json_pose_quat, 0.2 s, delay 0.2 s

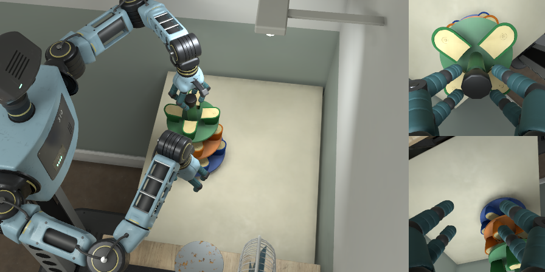R 464 3 259, 6 16 -99, -93 36 0, 55, tips 19 -36 131, 19 36 131, -19 36 131, -19 -36 131. L 430 240 307, 0 0 -100, -72 -69 0, 35, tips 19 25 131, 19 -26 131, -19 -26 131, -19 25 131. Base. Camera 671 -664 1537, -12 53 -84, 99 16 -4
{"right": {"position": [0.464, 0.003, 0.259], "rotation": [0.070, -0.565, 0.821, 0.047], "gripper": 0.055, "thumb": [0.019, -0.036, 0.131], "index": [0.019, 0.036, 0.131], "middle": [-0.019, 0.036, 0.131], "ring": [-0.019, -0.036, 0.131]}, "left": {"position": [0.430, 0.240, 0.307], "rotation": [0.001, 0.920, -0.393, -0.002], "gripper": 0.035, "thumb": [0.019, 0.025, 0.131], "index": [0.019, -0.026, 0.131], "middle": [-0.019, -0.026, 0.131], "ring": [-0.019, 0.025, 0.131]}, "base": [0.000, 0.000, 0.000]}

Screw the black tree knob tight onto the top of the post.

{"right": {"position": [0.464, 0.002, 0.259], "gripper": 0.056}, "left": {"rotation": [0.002, 0.993, 0.121, -0.002], "ring": [-0.019, 0.026, 0.131]}}
